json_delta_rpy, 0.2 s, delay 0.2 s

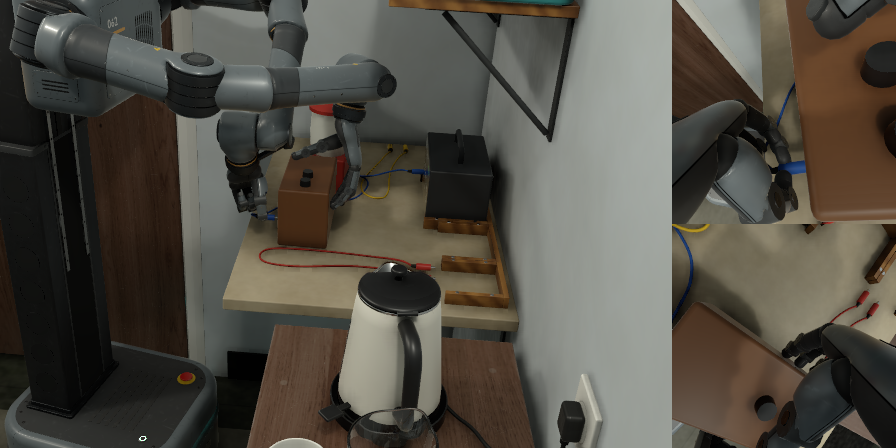R 522 -3 129, -68 -27 -68, 72 -3 -70, 96, tips 17 -13 122, 29 106 123, 6 107 125, -18 107 121. L 424 -50 37, 33 -17 -93, 51 -80 32, 0, tips 17 -34 108, 25 -54 109, 6 -45 63, -14 -43 56. Base. Camera 929 -1372 798, -23 85 -48, 96 28 5

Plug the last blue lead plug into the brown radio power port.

{"left": {"position": {"x": 0.2, "y": -0.1, "z": -0.3}, "thumb": {"thumb_x": 0.6, "thumb_y": -3.2, "thumb_z": -2.2}, "index": {"index_x": 0.0, "index_y": 2.7, "index_z": -1.8}}}
